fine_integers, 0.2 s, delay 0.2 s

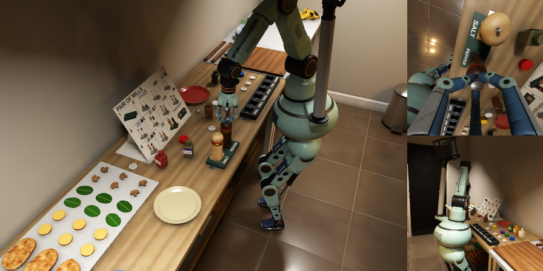R 334 285 170, 0 0 -100, 82 -57 -1, 18, tips 0 -9 146, 12 7 146, -23 15 146. Base. Camera 377 1540 1088, 4 -78 -63, -100 -4 -1
33405,28464,17010,-27767,-14581,11,1776,0,-921,14606,1229,737,14570,-2289,1451,14553,0,0,0

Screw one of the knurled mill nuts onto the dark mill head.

34247,28187,16913,-31342,-419,128,280,-100,-178,14202,5,428,13971,-836,518,13944,9,16,0
